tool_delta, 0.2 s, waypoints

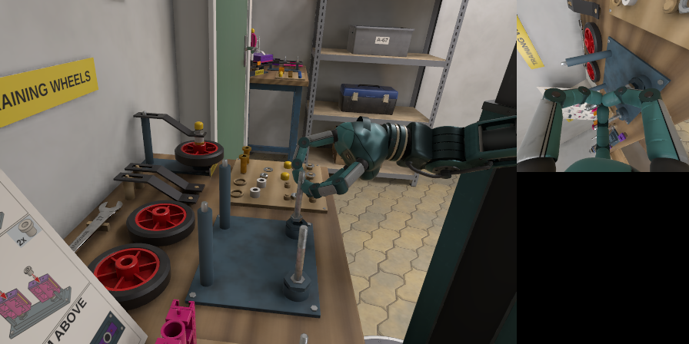R 74 245 463, -84 47 -27, 54 70 -46, 6, tips 0 -9 137, 7 4 134, -14 8 136. Base. Camera 329, 2 43 90, 100 -4 0

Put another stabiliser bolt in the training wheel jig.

R501501500500501500494t500502499i498499498m505494495 B500500500
